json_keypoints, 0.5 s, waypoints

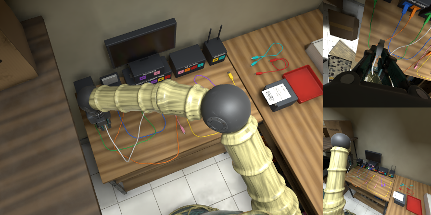R 663 219 209, -2 0 -100, 3 -100 0, 15. Camera 206 136 1320, 36 -13 -92, -36 -93 -1
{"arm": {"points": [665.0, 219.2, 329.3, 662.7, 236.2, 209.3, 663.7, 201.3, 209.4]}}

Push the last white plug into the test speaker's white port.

{"arm": {"points": [710.2, 237.0, 217.4, 709.5, 246.8, 97.4, 709.7, 226.7, 97.4]}}
